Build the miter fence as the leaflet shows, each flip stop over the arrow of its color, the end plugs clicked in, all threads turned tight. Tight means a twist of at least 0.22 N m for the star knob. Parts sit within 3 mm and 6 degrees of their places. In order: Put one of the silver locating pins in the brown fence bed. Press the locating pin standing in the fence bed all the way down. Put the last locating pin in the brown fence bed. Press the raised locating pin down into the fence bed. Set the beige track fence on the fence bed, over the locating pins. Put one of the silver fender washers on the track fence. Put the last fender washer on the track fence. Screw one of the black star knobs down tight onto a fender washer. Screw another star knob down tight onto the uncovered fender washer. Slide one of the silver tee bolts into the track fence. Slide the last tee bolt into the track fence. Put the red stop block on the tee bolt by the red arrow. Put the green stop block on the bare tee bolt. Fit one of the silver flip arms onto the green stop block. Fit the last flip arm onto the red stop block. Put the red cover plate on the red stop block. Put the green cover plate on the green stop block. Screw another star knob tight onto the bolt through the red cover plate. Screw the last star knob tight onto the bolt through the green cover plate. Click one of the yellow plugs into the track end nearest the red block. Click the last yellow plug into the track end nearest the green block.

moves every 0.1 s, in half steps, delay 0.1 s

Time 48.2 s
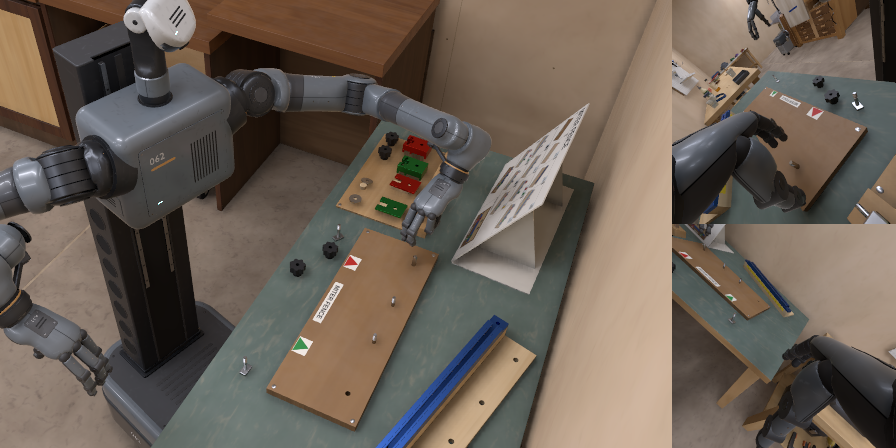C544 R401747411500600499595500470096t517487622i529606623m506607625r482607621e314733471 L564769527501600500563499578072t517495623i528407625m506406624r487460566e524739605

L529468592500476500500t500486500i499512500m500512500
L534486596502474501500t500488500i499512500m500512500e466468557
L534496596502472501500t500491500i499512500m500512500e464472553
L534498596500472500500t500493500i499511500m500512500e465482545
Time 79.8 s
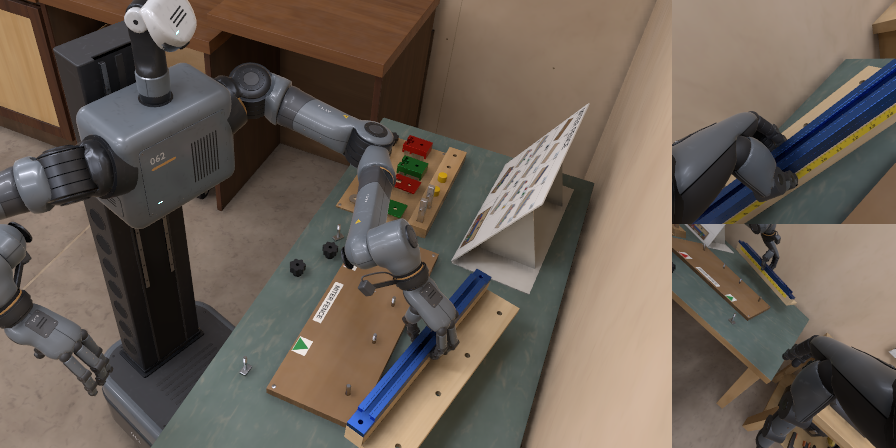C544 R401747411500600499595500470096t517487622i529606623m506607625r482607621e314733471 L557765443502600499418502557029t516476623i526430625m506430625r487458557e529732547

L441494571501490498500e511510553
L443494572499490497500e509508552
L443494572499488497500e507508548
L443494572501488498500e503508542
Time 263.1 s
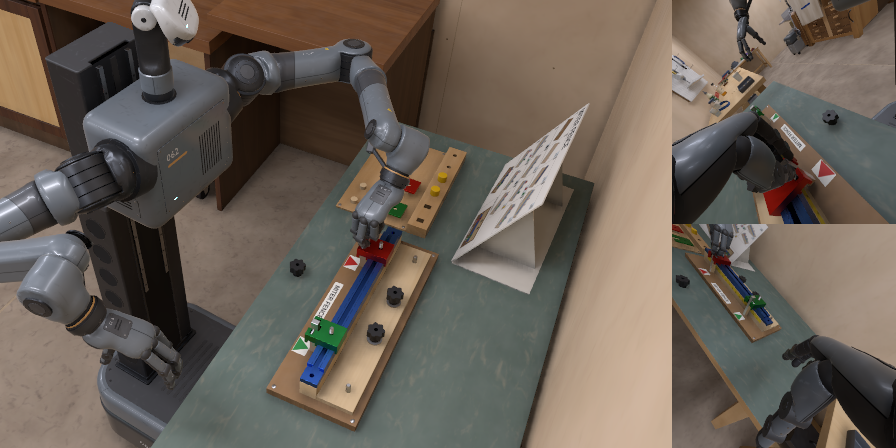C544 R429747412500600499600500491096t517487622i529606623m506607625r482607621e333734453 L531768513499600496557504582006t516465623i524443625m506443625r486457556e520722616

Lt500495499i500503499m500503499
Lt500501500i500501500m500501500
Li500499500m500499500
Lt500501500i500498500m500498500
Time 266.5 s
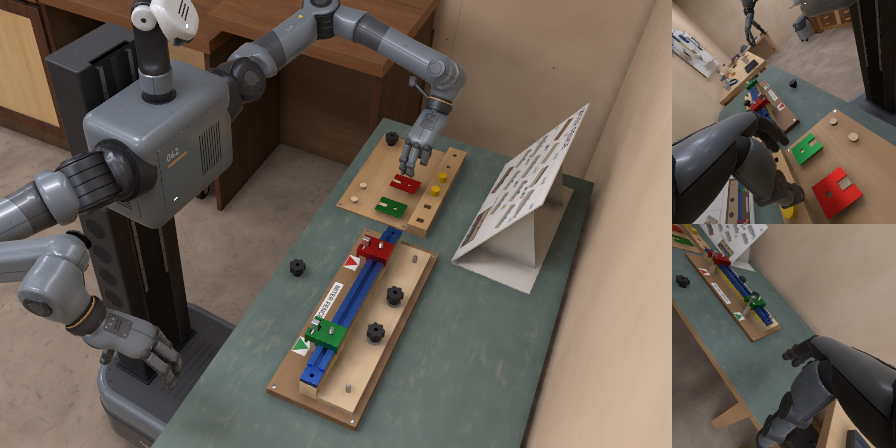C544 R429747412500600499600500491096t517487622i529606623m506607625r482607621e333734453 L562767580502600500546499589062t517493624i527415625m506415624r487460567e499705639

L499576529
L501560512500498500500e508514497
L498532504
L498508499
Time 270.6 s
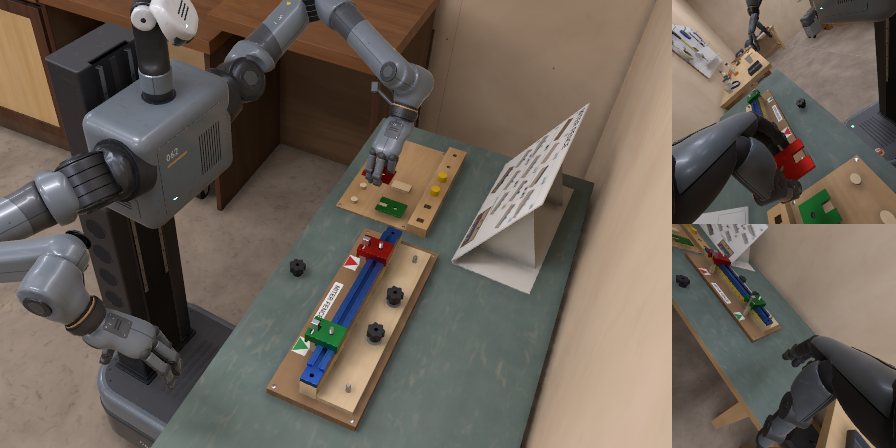C544 R429747412500600499600500491096t517487622i529606623m506607625r482607621e333734453 L538759555501600501541499591045t517486623i526424625m506424624r486457556e494696640

L488498393e569570462
L497500393
L504502392
L509504392
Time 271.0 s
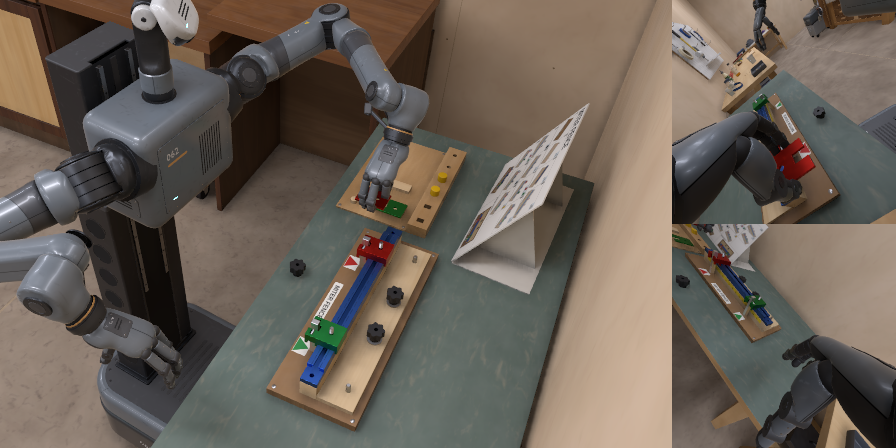C544 R429747412500600499600500491096t517487622i529606623m506607625r482607621e333733453 L535758532501600500540500592045t517486623i526424625m506424624r486457556e509711631

L512510407
L510524433
L507532461498498499500
L503528486
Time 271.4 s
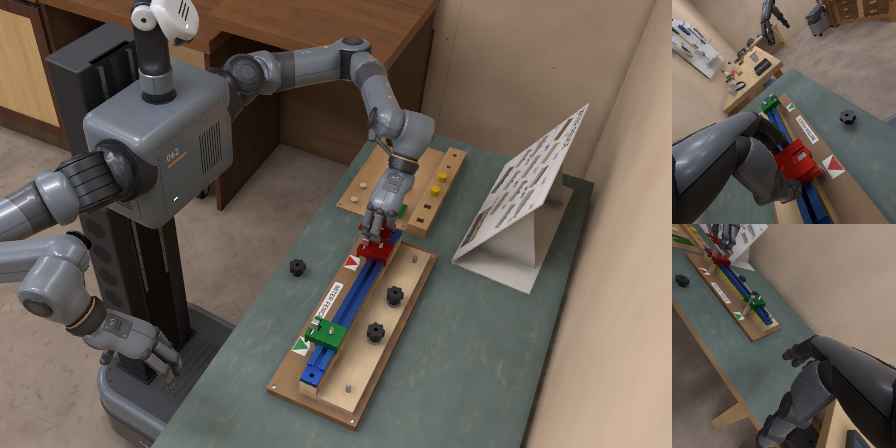C544 R429748412500600499600500491096t517487622i529606623m506607625r482607621e333733453 L537761512500600500540500592045t517486623i526424625m506424624r486457556e520722615

L502518501
hold
hold
hold
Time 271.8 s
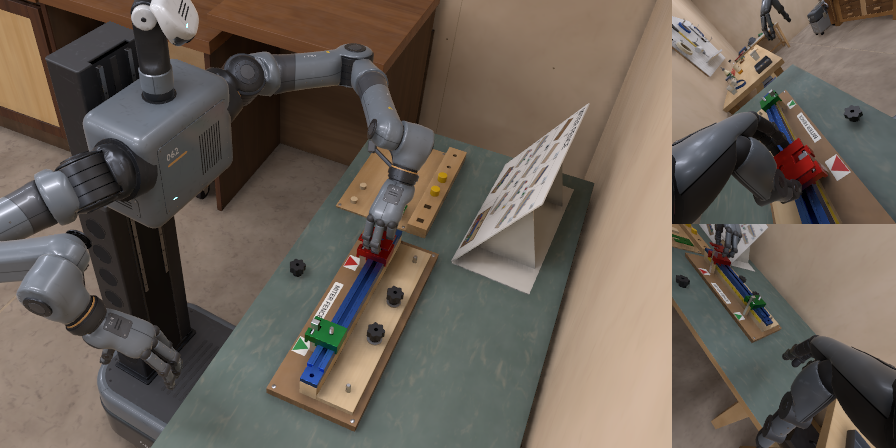C544 R429747412500600499600500491096t517487622i529606623m506607625r482607621e333733453 L538765511500600500539500592045t517486623i526424625m506424624r486457556e520724614

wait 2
L500500500
L500502500498500499500
hold
L498500499499500497500
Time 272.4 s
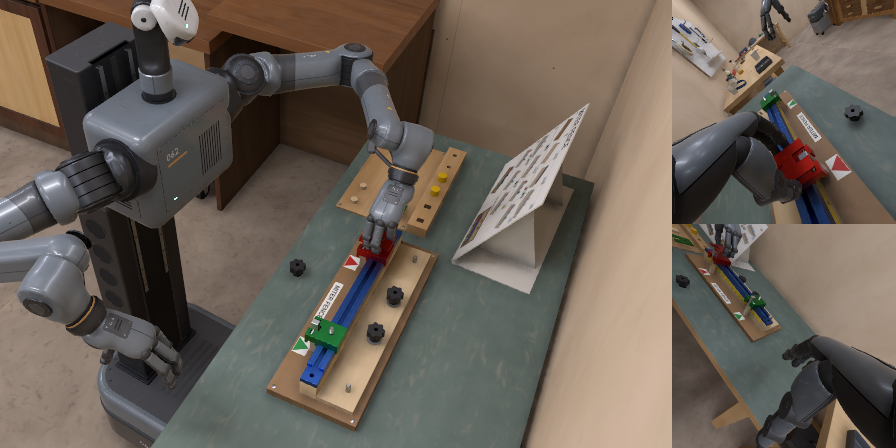C544 R429747412500600499600500491096t517487622i529606623m506607625r482607621e333733453 L538766510501600499539501592045t517486623i526424625m506424624r486457556e520724614

L498500499497500496500
L498502499497500496500
L498504499
L498508499
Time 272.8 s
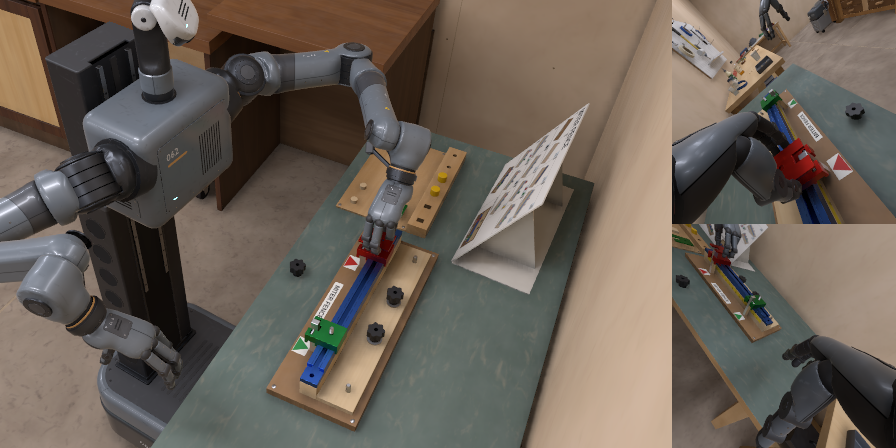C544 R429747412500600499600500491096t517487622i529606623m506607625r482607621e333733453 L538766510503600498539501592045t517486623i526424625m506424624r486457556e520724615

L500510500
L500508500
L500504500
hold
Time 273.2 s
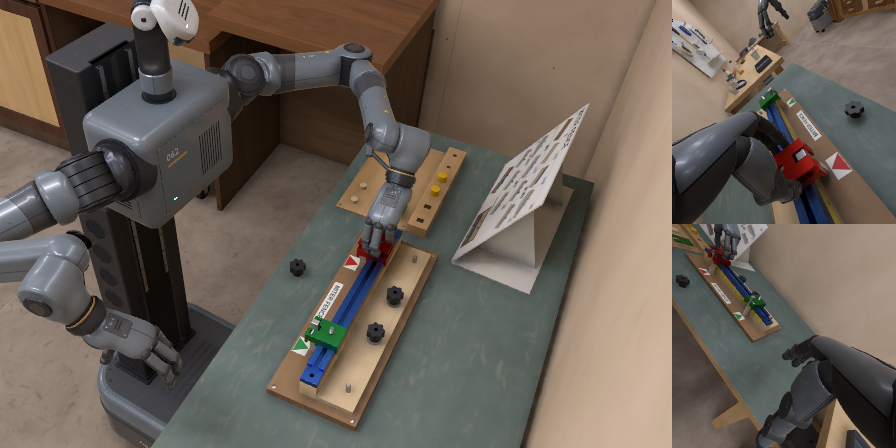C544 R429747412500600499600500491096t517487622i529606623m506607625r482607621e333733453 L538768510503600498539501592045t517486623i526424625m506424624r486457556e520725615

hold
L500508500
L500516500
L501516503
L501512503
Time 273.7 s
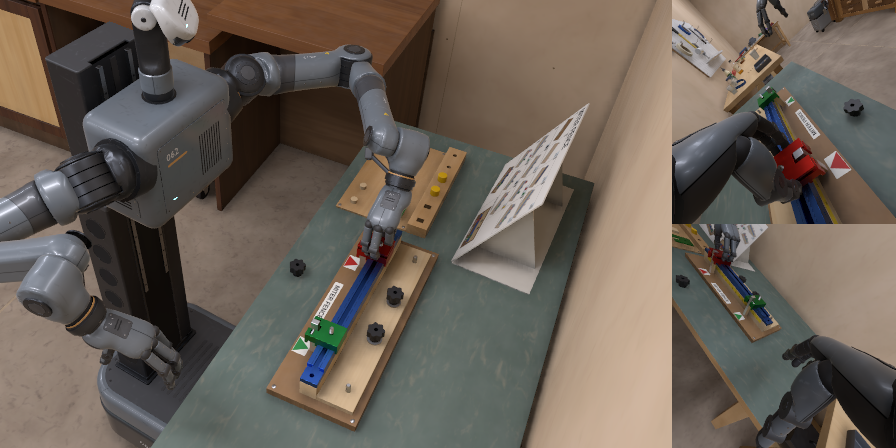C544 R429747412500600499600500491096t517487622i529606623m506607625r482607621e333733453 L538770510503600498539501592045t517486623i526424625m506424624r486457556e520726615

L501506503
hold
hold
Lt501493500i500503500m500504499
Lt500501500i500501500m500501500
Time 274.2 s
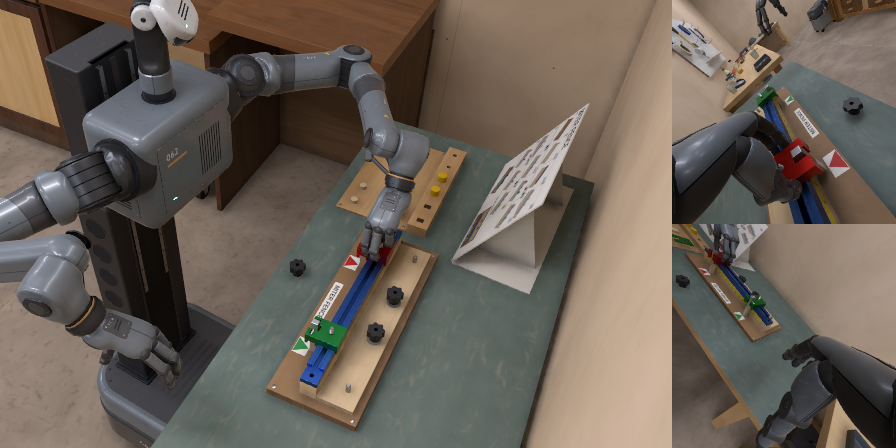C544 R429747412500600499600500491096t517487622i529606623m506607625r482607621e333733453 L538771510503600498539501592045t517486623i526424625m506424624r486457556e519726615

Li500499500m500499500
Lt500501500i500498500m500498500
Lt500501500i500498500m500497500
Lt500503500i500497500m500497500
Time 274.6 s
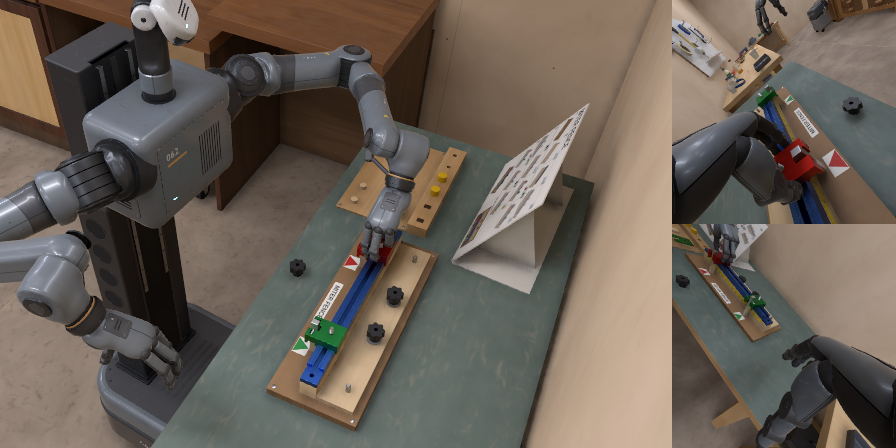C544 R429747412500600499600500491096t517487622i529606623m506607625r482607621e333733453 L538771511503600498539501592049t517488624i526422625m506422625r486457556e519726615

Lt500506500i501492500m500493500r500501504
Lt500504500i501493500r500503506
Lr500502507
Lm500498500r500501506
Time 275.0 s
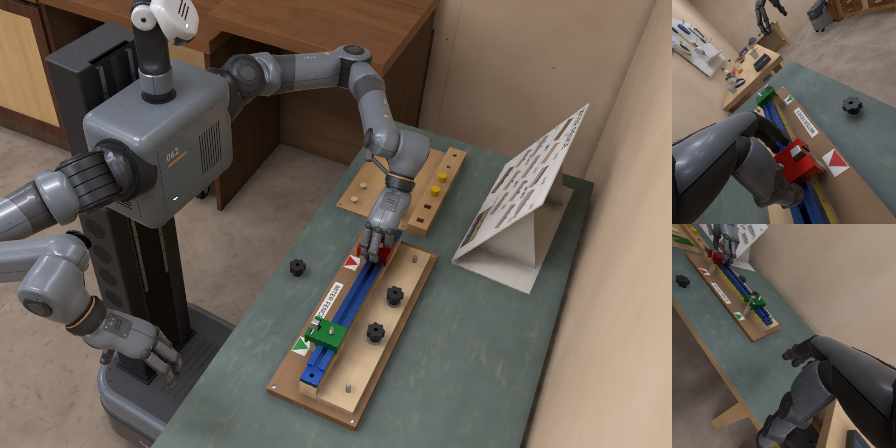C544 R429747412500600499600500491096t517487622i529606623m506607625r482607621e333733453 L538771511503600498539501592061t517492624i527415625m506416625r487459560e519726615

Lr500500505
hold
hold
L499474502e501482503
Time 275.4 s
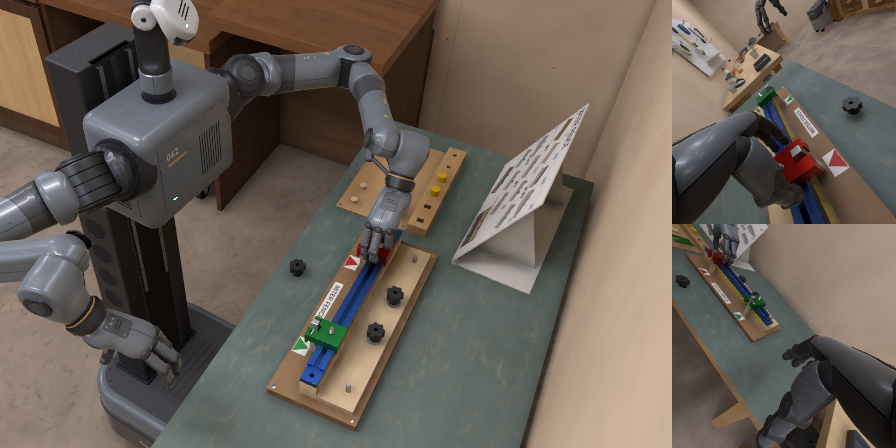C544 R429747412500600499600500491096t517487622i529606623m506607625r482607621e333733453 L538771511503600498539501592062t517493624i527414625m506415625r487460566e519726615

L504448505
L527440523
L551450545
L566470563502502501500
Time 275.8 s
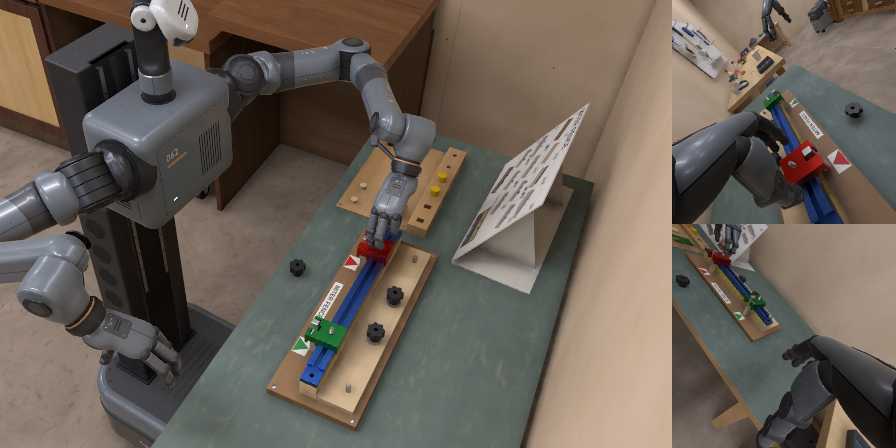C544 R429747412500600499600500491096t517487622i529606623m506607625r482607621e333734453 L542761514503600497539501592062t517493624i527414625m506415625r487460566e519722616

L570492579
L560502589
L546508598502500501500e474478541
L524514602504500502500e464468547
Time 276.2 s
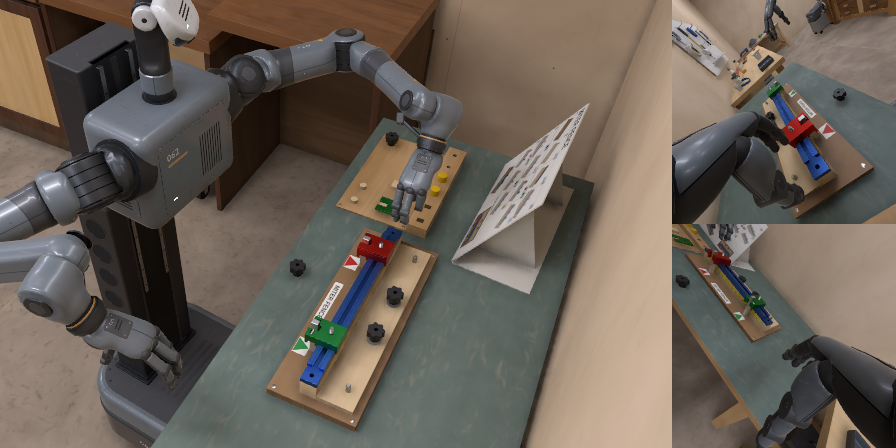C544 R429747412500600499600500491096t517487622i529606623m506607625r482607621e333734453 L555759532503600498539501592062t517493624i527414625m506415625r487460566e516719623

L504524606
L484538600502502501500
L476552591
L476570573501500503500
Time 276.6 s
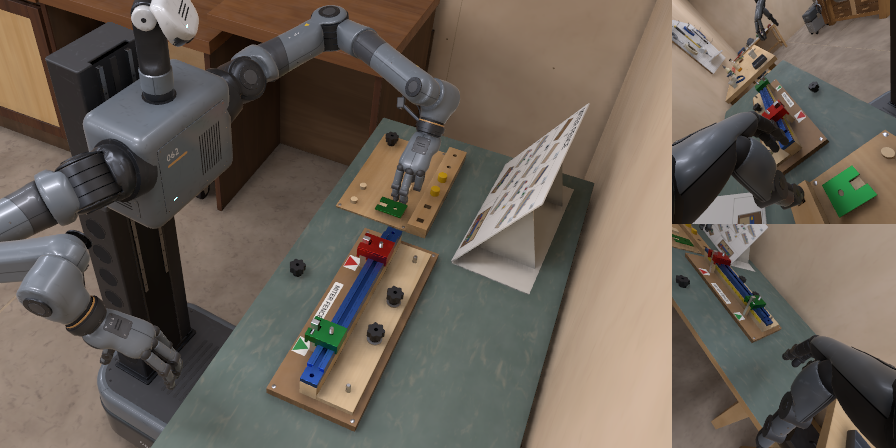C544 R429747412500600499600500491096t517487622i529606623m506607625r482607621e333734453 L555765554503600500540499592062t517493624i527414625m506415625r487460566e506711634

L480582555
L488578532
L494562511
L499536502
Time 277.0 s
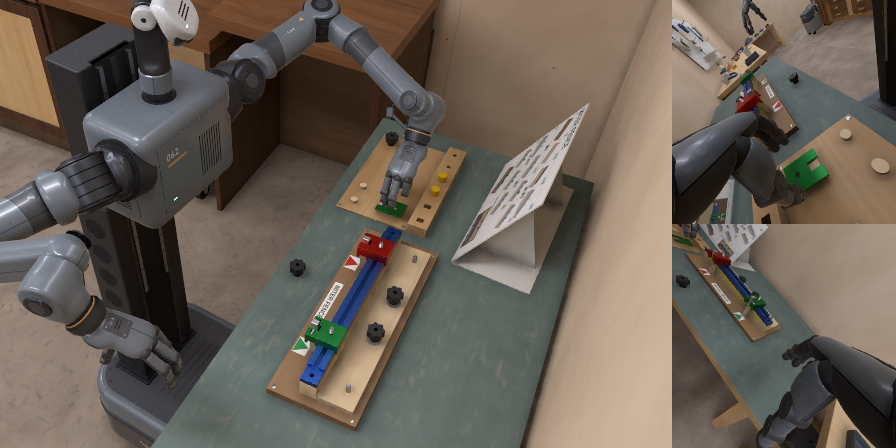C544 R429747412500600499600500491096t517487622i529606623m506607625r482607621e333734453 L551782565502600500540499592062t517493624i527414625m506415625r487460566e500708639

L500510500
hold
hold
hold
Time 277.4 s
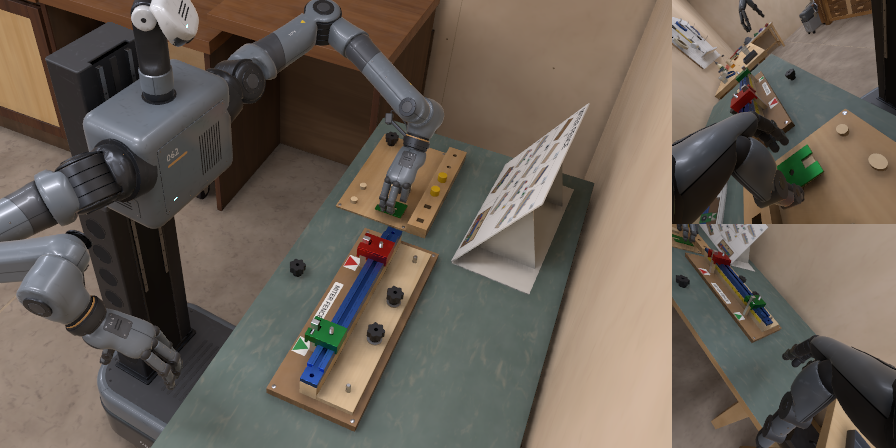C544 R429747412500600499600500491096t517487622i529606623m506607625r482607621e333734453 L551784565502600500540499592062t517493624i527414625m506415625r487460566e500710639

hold
L500514500
L499526502
L497532501
L498530499
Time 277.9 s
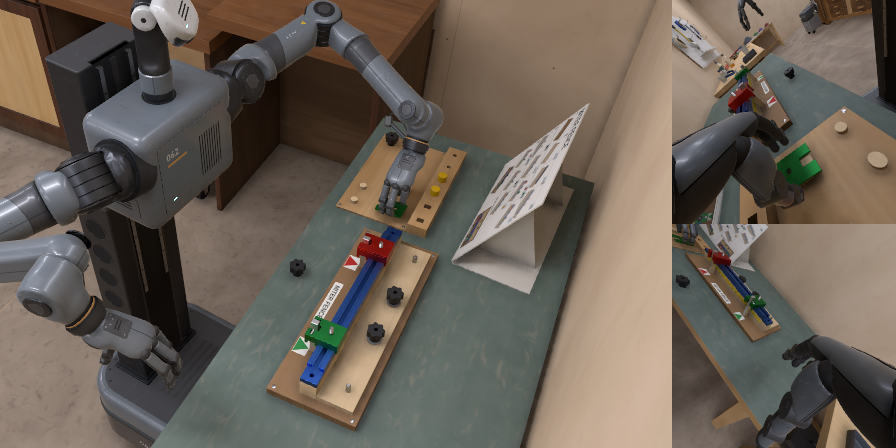C544 R429747412500600499600500491096t517487622i529606623m506607625r482607621e333734453 L551787565502600501540499592062t517493624i527414625m506415625r487460566e501711639

L500518500
hold
hold
hold
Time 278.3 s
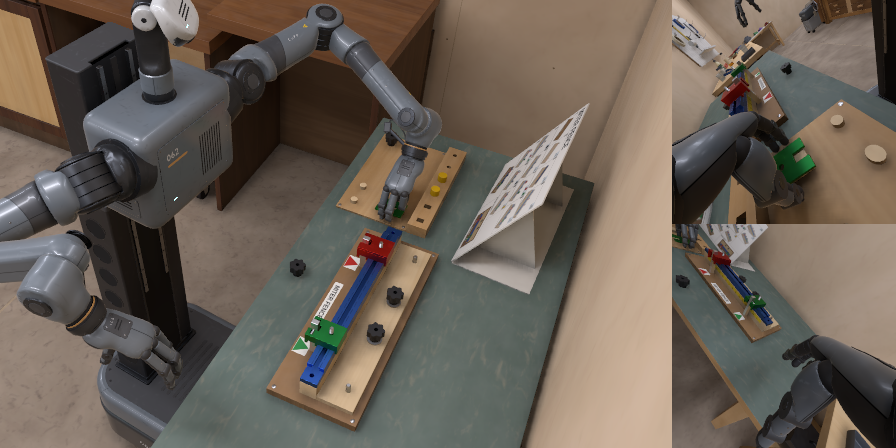C544 R429747412500600499600500491096t517487622i529606623m506607625r482607621e333734453 L551791565502600501540499592062t517493624i527414625m506415625r487460566e501713639

Lt500495500i500504500m500505500
hold
Lt500495500i500504500m500505500
Lt500495500i500505500m500505500
Lt500496500i500505500m500505500
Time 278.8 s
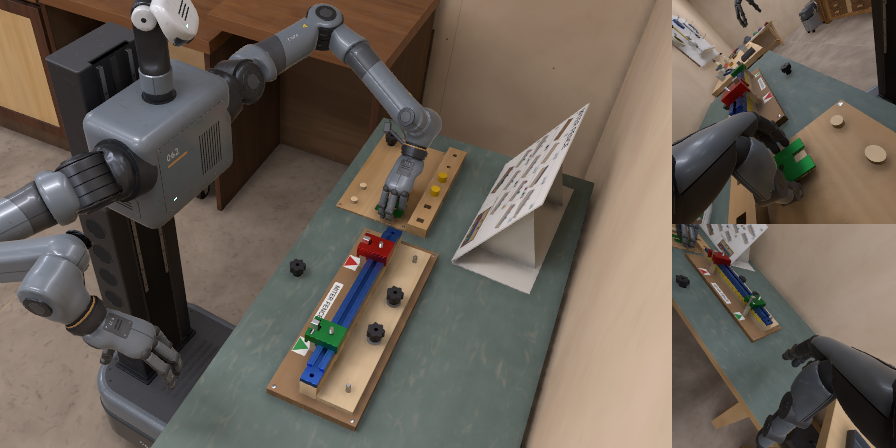C544 R429747412500600499600500491096t517487622i529606623m506607625r482607621e333734453 L551791565502600501540499592053t517488624i527418625m506419625r487460566e501713639

Lt500496500i500505500m500505500
Lt500501500i499505500m500500499
Lt500498500i500501500m500501500
Lt500492499i500502499m500503499r500500499
